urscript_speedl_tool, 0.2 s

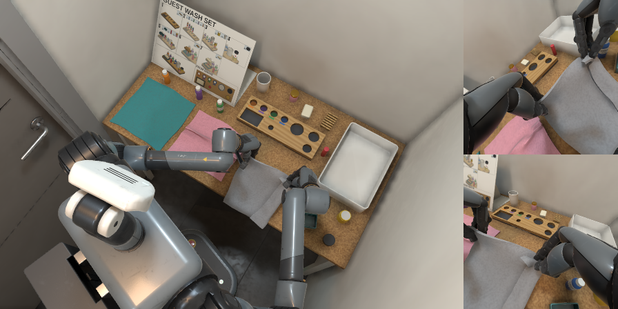R 206 1270 391, -41 91 9, 50 13 86, 0, tips 15 38 124, 24 52 125, 6 56 126, -13 47 121. L 62 1275 478, -3 98 -18, -75 -14 -65, 0, tips 17 -38 125, 24 -53 126, 6 -53 125, -13 -48 121. Base. Camera 1408, 0 93 36, 100 0 0

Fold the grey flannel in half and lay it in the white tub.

speedl(in_tool([-0.024, 0.095, 0.041, -0.14, -0.15, -0.22]), a=5) # right
rq_move(255) # right
set_thumb([0.000, 0.000, 0.000]) # right
set_index([0.000, 0.000, 0.000]) # right
set_middle([0.000, 0.000, 0.000]) # right
set_ring([0.000, 0.000, 0.000]) # right
speedl(in_tool([-0.032, -0.093, 0.043, 0.21, -0.07, -0.02]), a=5) # left
rq_move(255) # left
set_thumb([0.000, 0.000, 0.000]) # left
set_index([0.000, 0.000, 0.000]) # left
set_middle([0.000, 0.000, 0.000]) # left
set_ring([0.000, 0.000, 0.000]) # left
set_base([0.000, 0.000, 0.00])
